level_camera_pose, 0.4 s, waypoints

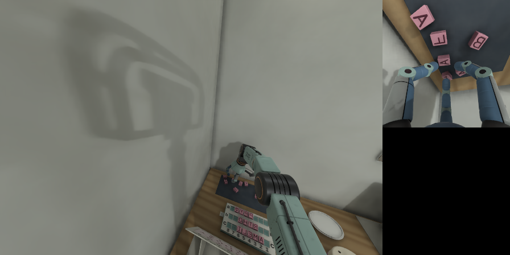R 288 698 649, -17 98 14, -93 -11 -34, 38, tips 0 -27 147, 23 14 147, -24 14 146. Base. Camera 742, 0 44 90, 100 0 0
R572675412483598514407489466038t500500500i500500500m500500500 B500500500

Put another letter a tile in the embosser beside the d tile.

R572675413483597515407489466038
